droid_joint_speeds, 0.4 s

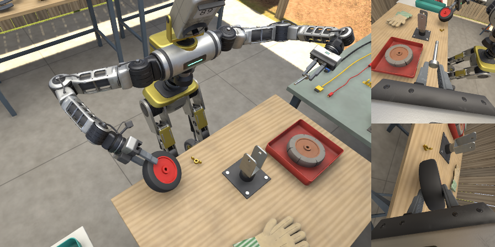R joints 102 119 -102 126 -58 50 -138, 339 -366 120, 61 54 -58, 44 38 81, 44. L joints 78 73 -55 75 -43 102 -71, 424 358 239, 2 -82 -57, -100 -3 0, 23. Torso joints 369. Base. Camera 777 -563 918, -50 40 -77, 59 81 3

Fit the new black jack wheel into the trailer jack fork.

[-0.01, -0.04, 0.04, 0.00, -0.01, -0.01, 0.06, 0.70, 0.00, 0.00, 0.00, 0.00, 0.00, 0.00, 0.00, 1.00, 0.000, 0.000, 0.000, 0.000]
